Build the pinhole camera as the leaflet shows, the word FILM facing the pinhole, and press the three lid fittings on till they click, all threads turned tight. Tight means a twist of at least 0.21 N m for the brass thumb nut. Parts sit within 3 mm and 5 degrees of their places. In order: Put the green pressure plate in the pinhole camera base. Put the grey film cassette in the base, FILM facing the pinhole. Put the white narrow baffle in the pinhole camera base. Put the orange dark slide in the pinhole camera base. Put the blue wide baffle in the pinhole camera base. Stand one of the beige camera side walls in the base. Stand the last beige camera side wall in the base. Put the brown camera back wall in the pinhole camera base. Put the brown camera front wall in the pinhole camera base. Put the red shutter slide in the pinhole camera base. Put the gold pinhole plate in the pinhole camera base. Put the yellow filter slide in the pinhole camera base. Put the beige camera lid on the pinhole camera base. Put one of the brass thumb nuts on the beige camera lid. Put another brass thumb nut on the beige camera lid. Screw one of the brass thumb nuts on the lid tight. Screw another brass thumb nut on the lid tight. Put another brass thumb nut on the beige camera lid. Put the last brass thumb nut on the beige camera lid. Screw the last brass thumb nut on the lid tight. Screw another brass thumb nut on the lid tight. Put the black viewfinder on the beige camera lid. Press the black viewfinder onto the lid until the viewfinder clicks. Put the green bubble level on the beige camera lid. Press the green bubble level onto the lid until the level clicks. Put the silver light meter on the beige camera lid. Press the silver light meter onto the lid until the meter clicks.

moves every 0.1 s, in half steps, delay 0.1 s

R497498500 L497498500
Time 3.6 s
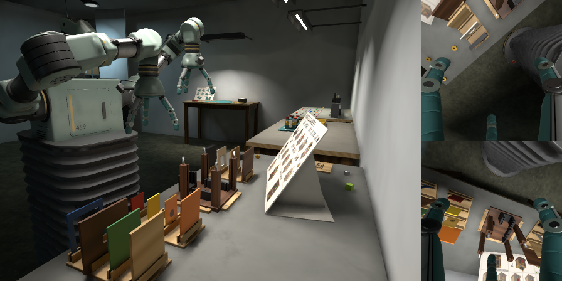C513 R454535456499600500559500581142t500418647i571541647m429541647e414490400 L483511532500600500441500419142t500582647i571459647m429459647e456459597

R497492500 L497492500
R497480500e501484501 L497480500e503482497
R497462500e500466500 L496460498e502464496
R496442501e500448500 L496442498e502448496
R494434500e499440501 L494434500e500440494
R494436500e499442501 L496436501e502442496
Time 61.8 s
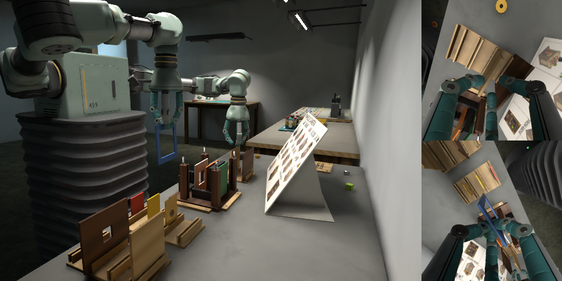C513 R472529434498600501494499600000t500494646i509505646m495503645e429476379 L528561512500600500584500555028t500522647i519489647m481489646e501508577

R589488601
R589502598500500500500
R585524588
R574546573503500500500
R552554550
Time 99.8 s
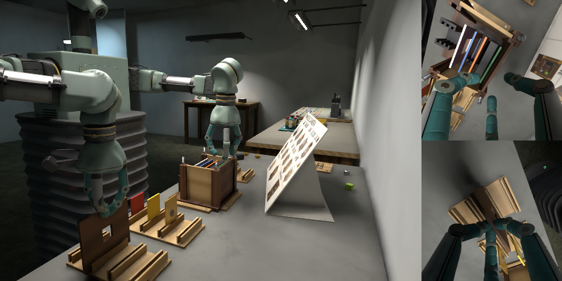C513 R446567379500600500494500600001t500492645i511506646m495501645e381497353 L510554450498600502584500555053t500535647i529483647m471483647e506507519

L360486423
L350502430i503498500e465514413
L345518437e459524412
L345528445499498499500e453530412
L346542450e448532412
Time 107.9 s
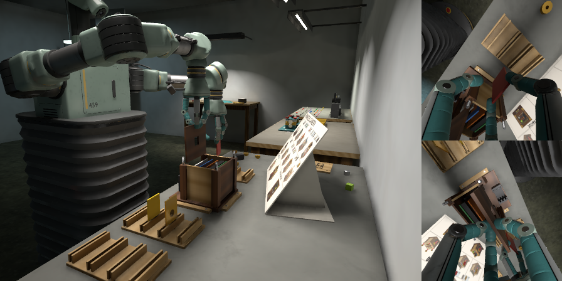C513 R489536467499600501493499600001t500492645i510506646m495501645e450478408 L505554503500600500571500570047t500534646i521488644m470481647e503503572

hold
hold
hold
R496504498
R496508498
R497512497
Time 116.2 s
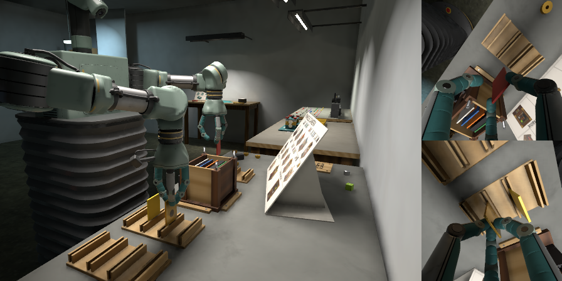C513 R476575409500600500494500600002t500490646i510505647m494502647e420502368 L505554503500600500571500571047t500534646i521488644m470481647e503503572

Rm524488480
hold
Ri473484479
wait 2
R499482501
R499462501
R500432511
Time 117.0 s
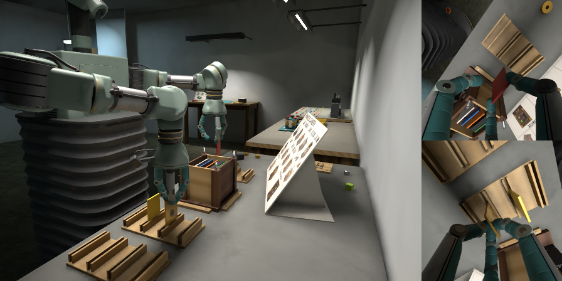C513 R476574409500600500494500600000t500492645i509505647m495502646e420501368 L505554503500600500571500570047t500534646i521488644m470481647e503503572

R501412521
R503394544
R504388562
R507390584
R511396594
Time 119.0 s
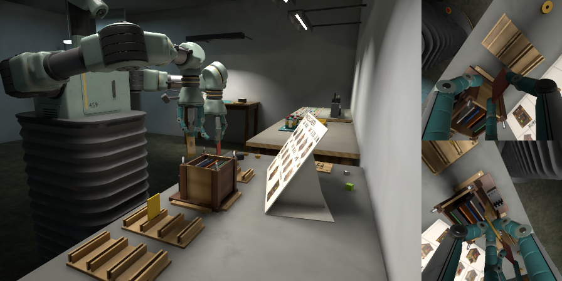C513 R485543469500600500494500600000t500492645i509505647m494501646e451483407 L505554503500600500571500570047t500534646i521488644m470481647e503503572

R497506500503498506500
R499520501503494509500
R497548500503494509500
R497570500
R496574501
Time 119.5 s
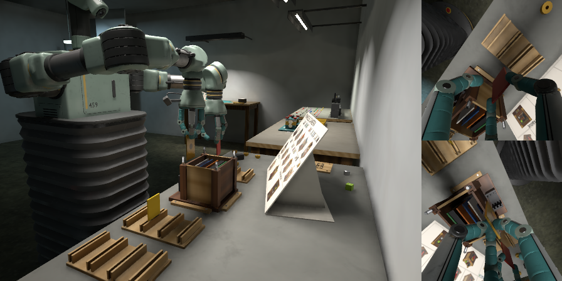C513 R485546469496600501491499600000t500492645i509505647m494501646e451485408 L505554503500600500571500571047t500534646i521488644m470481647e503503572

R496560501
R497532500
R496512498500500500500
hold
hold
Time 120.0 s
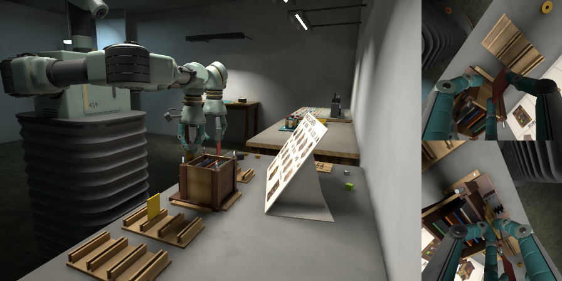C513 R485558469496600501491498600000t500492645i509505647m494501646e452493408 L505554503500600500571500570047t500534646i521488644m470481647e503503572

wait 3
R497498497
hold
hold
R496502498
R496506498
R496512498
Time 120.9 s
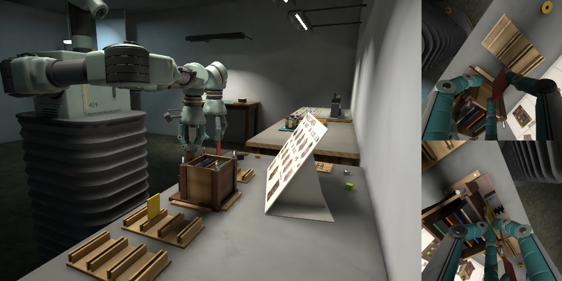C513 R485558469496600501491498600000t500492645i509505647m494501646e452493407 L505554503500600500571500570047t500534646i521488644m470481647e503503572

R497512500
hold
hold
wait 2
R494506500
R496514501t500514492i479487485m518491486
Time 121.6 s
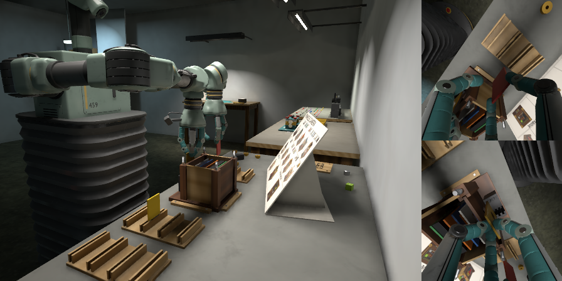C513 R485560469496600501491498600000t500492645i509505647m494501646e452495407 L505554503500600500571500570047t500534646i521488644m470481647e503503572

R496516501t500505498i492495496m507497496
R497508500t500499500i501500500m499500500
Rt500498500i502501500m498501500
Rt500497499i502501499m498502499
Rt500496499i503502499m497502499
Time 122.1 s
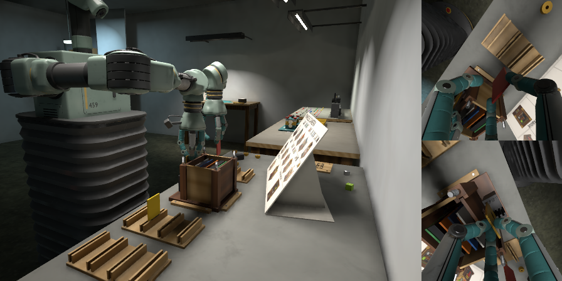C513 R485563469495600501491498600004t500490646i511506648m493502646e453496408 L505554503500600500571500570047t500534646i521488644m470481647e503503572

Rt500492500i506504499m491506500
Rt500493501i505503500m492506501
hold
Rt500498501
hold
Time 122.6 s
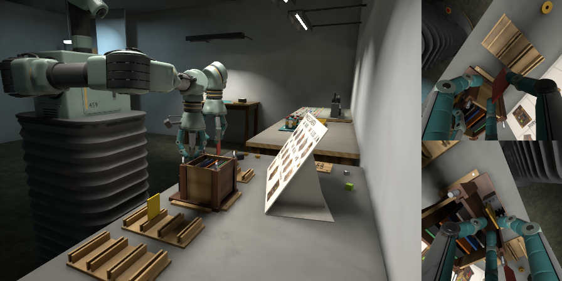C513 R485563469495600501491498600020t500482646i516510647m485508646e453496408 L505554503500600500571500570047t500534646i521488644m470481647e503503572

Rt500498501
hold
Rt500498501
hold
Rt500497501
R497494497
R497480497
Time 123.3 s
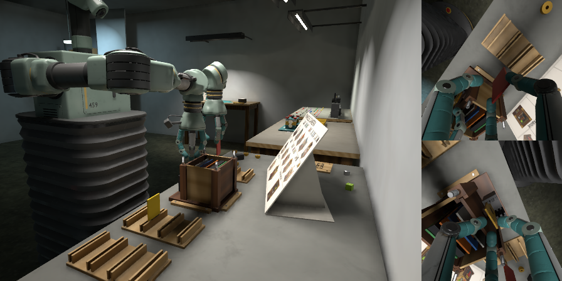C513 R485563469495600501491498600021t500482646i517510647m484509646e453496408 L505554503500600500571500571047t500534646i521488644m470481647e503503572

R496462493t500493501i504502500m496503500 L497494497
R492442471t500484501i511506500m489507501 L492482494
R485432440t500480500i518510500m482511501 L486464488500502500500
R468442398500502497500t500480499i519511500m481511500 L471436472500504500500
R448462368t500488499 L458416452501508501500
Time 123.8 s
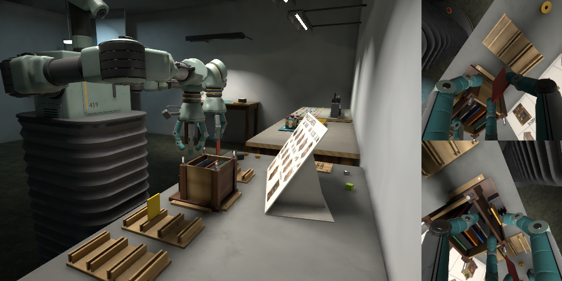C513 R484553464496600501491498600052t500463647i528517647m472517647e451491404 L504551502500600500571500570047t500534646i521488644m470481647e503502571

R430488355499502496500 L440412430501510501500
R420508353 L426424415501510504500
R416528360 L415454407501512504500
R417546370499502499500 L411486405501512504500
R423568386499502499500 L410522412501514504500
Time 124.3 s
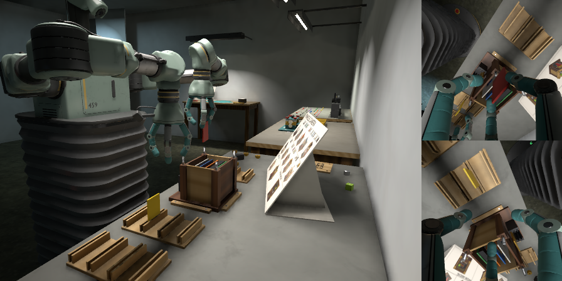C513 R469553433498600501492499600074t500455647i539522647m462522647e432488378 L491537486498600501576501565047t500534646i521488644m470481647e507493554

R434582403497502497500 L415548426501514504500
R455580435499502499500 L432556451500512503500
R474564464499502499500 L456548473
R490536490 L478528491499504501500
R497514500
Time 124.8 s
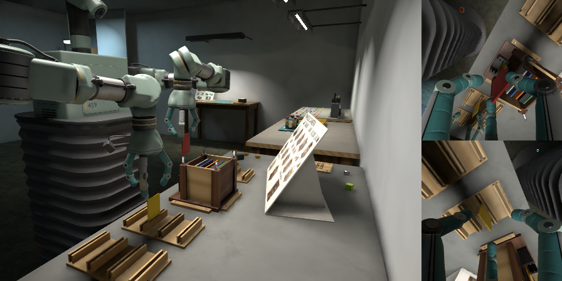C513 R459569417500600501494499600074t500455647i539523647m461522646e414498364 L476546473496600502581502558047t500534646i521488644m470481647e508500534

L497500503
L497498503
R499498501
hold
hold
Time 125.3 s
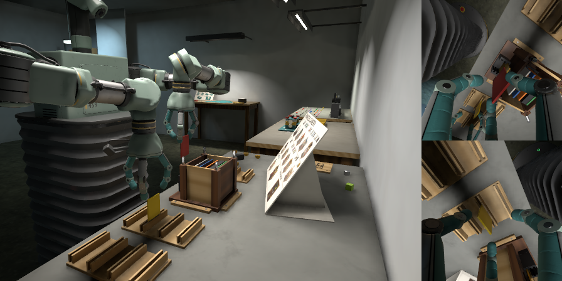C513 R459570417500600500494500600074t500455647i539523647m461522646e414499364 L475547473496600502582502558047t500534646i521488644m470481647e508502533

hold
hold
R498498504 L498498504
R500498506 L500498506
hold
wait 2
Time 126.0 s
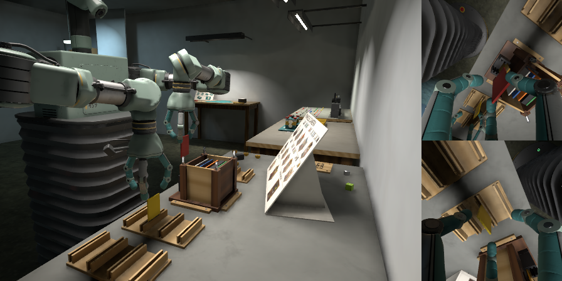C513 R459570417500600500494500600074t500455647i539523647m461522646e414500364 L476547473496600502582502558047t500534646i521488644m470481647e508502534

hold
R497508503 L497510503497500500500
R496520504499502499500 L497526503497502500500
R496532504 L497552503497502500500
R496532504t500504500i496498500m504498500 L497570503
R497522503t500512500i490494500m510494500 L497568503
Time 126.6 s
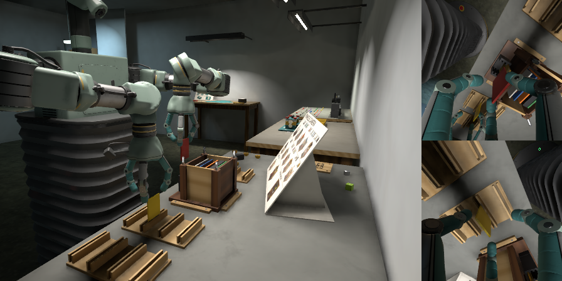C513 R459573417500600500494500600074t500455647i539523647m461522646e414502364 L476551473496600501582503557047t500534646i521488644m470481647e508505535

R499510501t500512500i490494500m510494500 L497554503
Rt500505500i496498500m503498500 L497530503
Rt500503499i495497499m505497499
Rt500506498i493496497m508494497
hold
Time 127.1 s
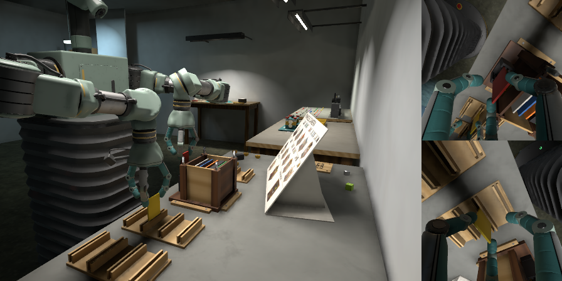C513 R459576418501600500495500600056t500464647i530518647m468519647e415504364 L475562474496600501582503557047t500534646i521488644m470481647e508512536

Rt500508498i494496498m509493497
Rm508492498
Rm507492498
hold
L499498501499502499500
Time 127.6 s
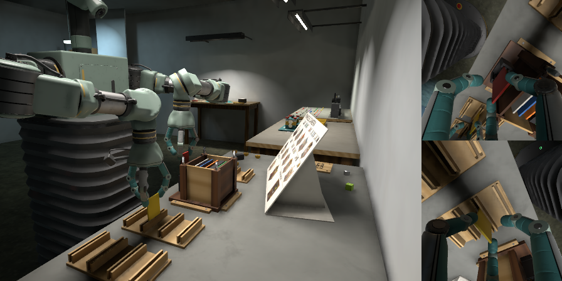C513 R459576418500600500495500600047t500466646i522512644m471519646e415504364 L475562474496600501582503557047t500534646i521488644m470481647e508512536

hold
L499502501496502498500
L499506501
Rm507491498 L499510501
L499510501500500500500
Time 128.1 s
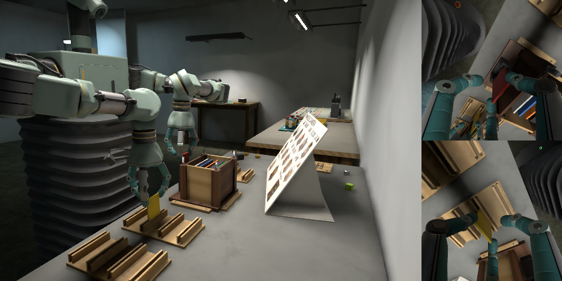C513 R459576418500600500495500600047t500466646i522512644m471519646e415504364 L476563474496600499583504556047t500534646i521488644m470481647e508513536

L499508501
hold
hold
Rm506490497
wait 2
L496508501
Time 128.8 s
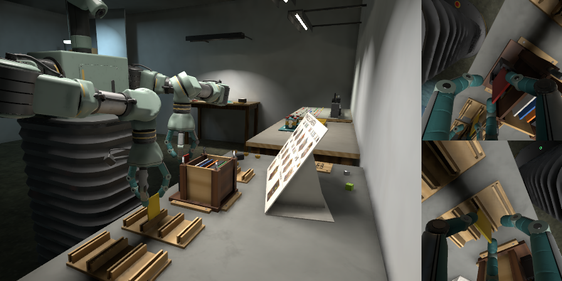C513 R459576418500600500495500600047t500465646i522512644m470519646e415504364 L476564474496600499583504556047t500534646i521488644m470481647e507514537

L496518501
L496536501500500497500
L497544500
L497542500
L499532501500500497500t500495499m506507498
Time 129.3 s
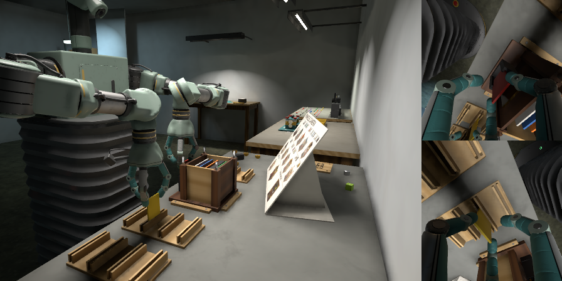C513 R459576418500600500495500600047t500465646i522512644m470519646e415504364 L475570473497600499583503556047t500534646i521488644m470481647e507517537

Lt500498500m502502499
Lt500501500i501500500m499499500
Lt500502500i502499500m498499500
L497498503t500503499i504498500m497499500
Lt500504500i504497500m496498500
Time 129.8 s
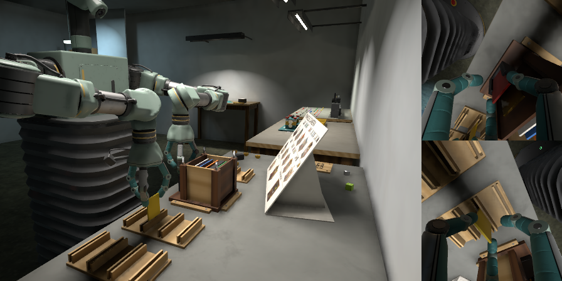C513 R458576418500600500495500600047t500465646i522512644m470519646e415504364 L475574473498600499583502556051t500537647i522487644m468480647e506520537

Lt500506500i511493502m495498500
Lt500504500i511494502m497499500
Li509495502
Li505497501
hold
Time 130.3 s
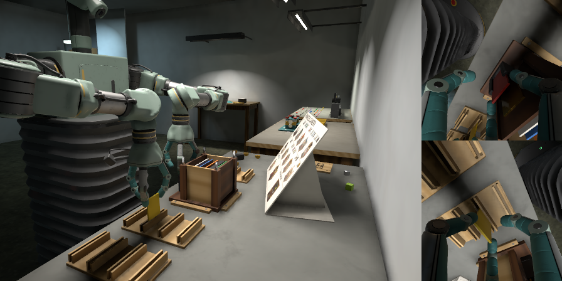C513 R459576418500600500495500600047t500465646i522512644m470519646e415504364 L475574474498600499583502556066t500542646i534480646m464479647e506520537

Li502499500
hold
Rm506490498
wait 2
R499482501 L499480501
R499464501 L500462506
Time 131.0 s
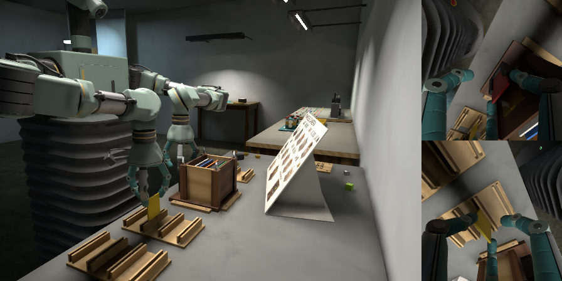C513 R459576418500600500495500600048t500465646i522512644m469518647e415504364 L475574474498600499583502556068t500542646i536479647m464479647e506520537

R501436507 L505444528
R505414517 L512442563
R512394536 L522448605
R519384553500500503500 L531462635501500499500
R526386572 L535474648
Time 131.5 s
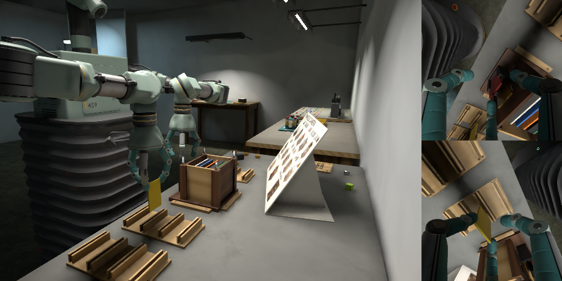C513 R459564419501600500495500600048t500465646i522512644m469518647e416496365 L477564482499600499583501556068t500542646i536479647m464479647e507513545

R531392583 L535484643
R535406593 L529488613501500499500
R538416599501500501500 L520492577
R540434607 L510494540
R541448615
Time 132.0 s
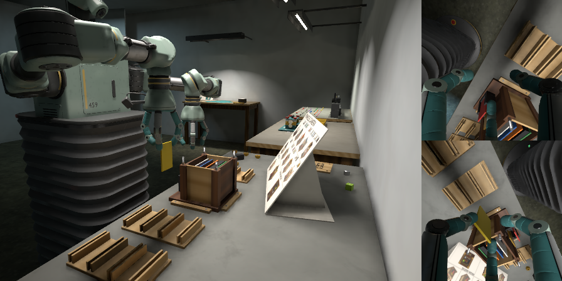C513 R466542437499600500495500600048t500465646i522512644m469518647e429482377 L484561509500600500583501556068t500542646i536479647m464479647e501508576

R544470620
R541490623503500500500
R536518617
R529540604503500500500
R517550574
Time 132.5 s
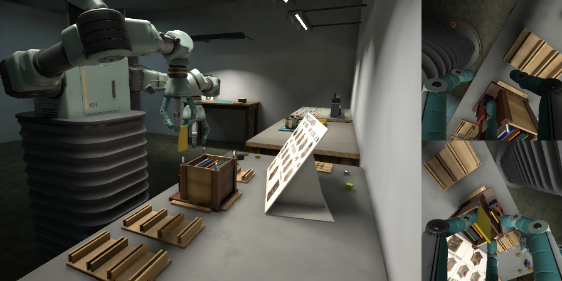C513 R476536462498600501495499600048t500465646i522512644m469518647e446479399 L485561511500600500583500556068t500542646i536479647m464479647e500507579

R507546543501502501500
R499528517
R497512506
hold
hold
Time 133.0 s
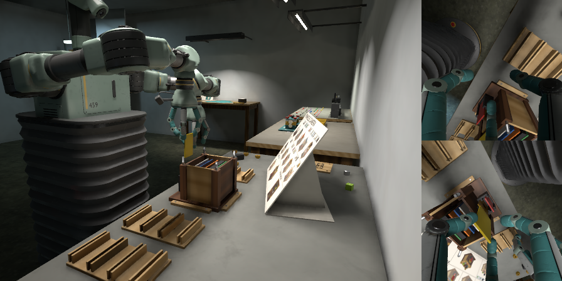C513 R478545473497600501496499600048t500465646i522512644m469518647e451485408 L485561511500600500583500556068t500542646i536479647m464479647e500507578

hold
hold
hold
R495498494 L496498496
hold
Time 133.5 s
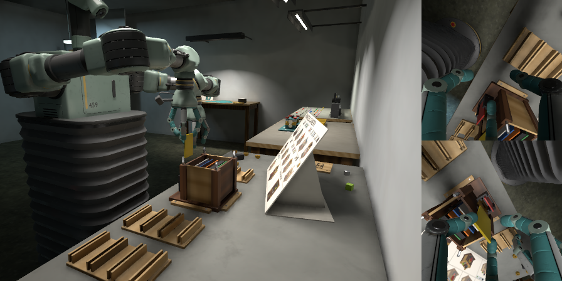C513 R479545473497600501495498600048t500465646i522512644m469518647e451485408 L485561511500600500583500556068t500542646i536479647m464479647e500507578

hold
hold
hold
R494510500500498497500
R493524501500496497500
R492552500
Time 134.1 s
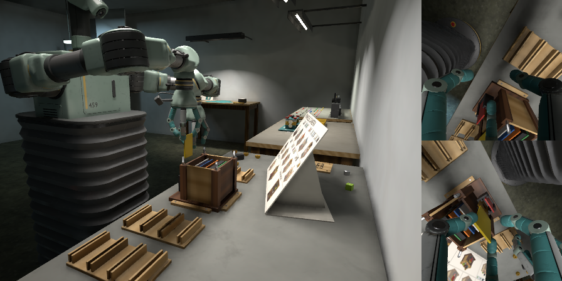C513 R478545472497600501495498600048t500465646i522512644m469518647e451485407 L485561510500600500583500556068t500542646i536479647m464479647e500507578

R494568500
R494568500
R497552500
R497528500
R497512500
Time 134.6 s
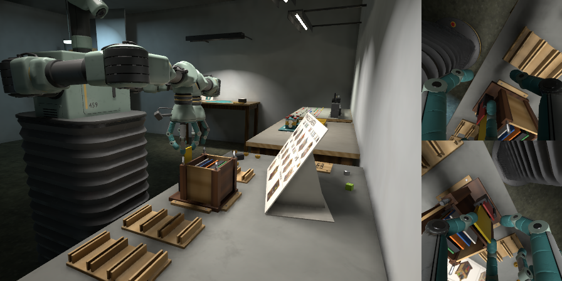C513 R478558472498600501494498600048t500465646i522512644m469518647e452494407 L485561510500600500583500556068t500542646i536479647m464479647e500507578

hold
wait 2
R497498497
R497500497499500501500t500506499m508490497
R496504498
R496506498
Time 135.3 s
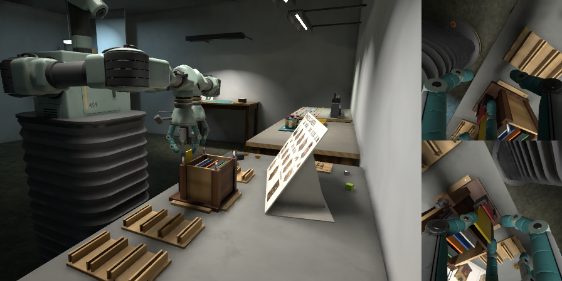C513 R478560472498600501494499600048t500465646i522512644m469518647e452495407 L485561510500600500583500556068t500542646i536479647m464479647e500507578

R496510498
R496510498
hold
hold
hold
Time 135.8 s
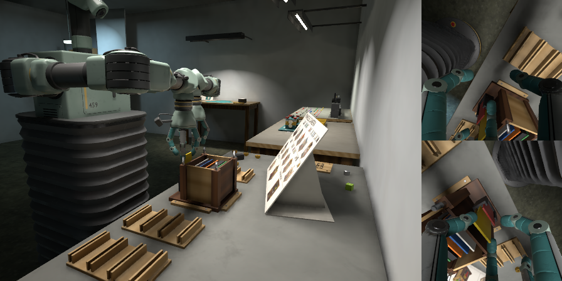C513 R477562472497600501494499600048t500464647i522512644m470518647e452497407 L485561510500600500583500556068t500542646i536479647m464479647e500507578

hold
R497518500
R499538501500502500500
R499552501
R499546501500502503500t500506499m505493498
R497530500t500502499m502498499
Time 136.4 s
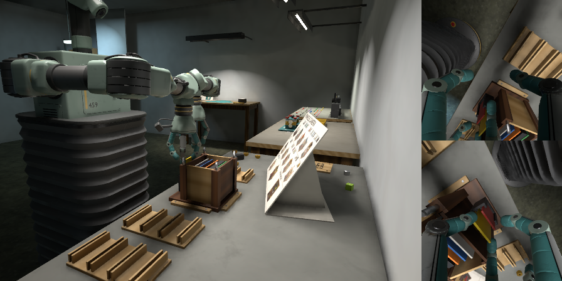C513 R478567473497600501494499600048t500464647i522512644m470518647e453500407 L485561510500600500583500556068t500542646i536479647m464479647e500507578

R497514500500502500500t500499500i501500500m499500500
Rt500498500i502501500m498501500
Rt500497500i503502500m497501500
R497498497500500500500t500496500i504503500m496502500
Rt500494500i510506502m495503500
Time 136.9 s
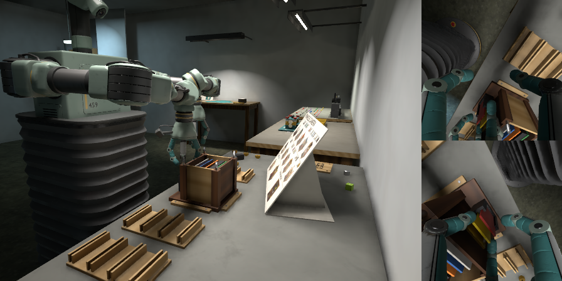C513 R478571473497600501495499600052t500462647i523513644m468519647e453503408 L485561510500600500583500556068t500542646i536479647m464479647e500507578

Rt500497500i511506502m497502500
Ri509505502m498501500
Ri505503501
hold
Ri502501500
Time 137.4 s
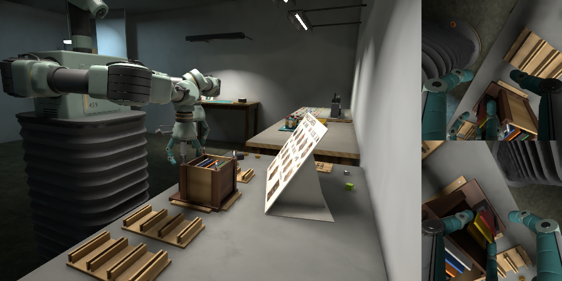C513 R478571472497600501495499600067t500457647i535520646m464521647e453503408 L485561510500600500583500556068t500542646i536479647m464479647e500507578

hold
Ri501501500
hold
hold
R497480500 L515502505t500492500i493504500m508505500
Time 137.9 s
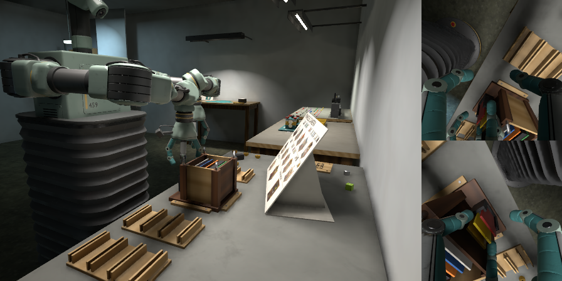C513 R478571472497600501495499600068t500457647i536521646m464521647e453503408 L485561510500600500583500556068t500542646i536479647m464479647e500507578

R494462497 L538508511500498500500t500498500i498501500m503502499
R478440479 L578518522500494500500t500495499i493504498m507505498
R459432453500502497500 L611526531500492500500t500495500i496503500m505503500
R438432419500504497500 L636532537500490497500t500496500i496502500m503502500
R426436391500506497500 L639534537500492497500t500496501i497502501m503502501
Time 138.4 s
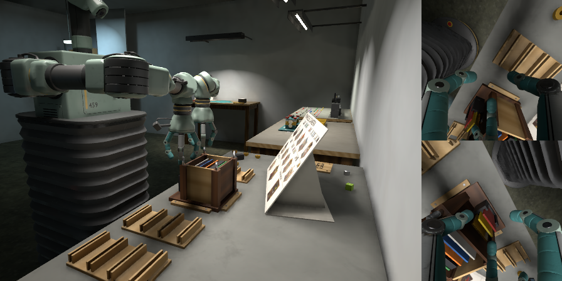C513 R475564470497600501495499600068t500457647i536521646m464521647e451498404 L496564513499600500581501558054t500536646i530483646m470483646e498508583

R421444371499508499500 L615528532500492497500t500499500i499500500m501501500
R425450362499508499500 L581520523t500496499i495503499m506503499
R431458362499508499500 L542508513t500498500i498501500m501500500
R441464369499508499500 L517502506t500497499i496502499m504502499
R453474397 Lt500500501i501500501m498499501
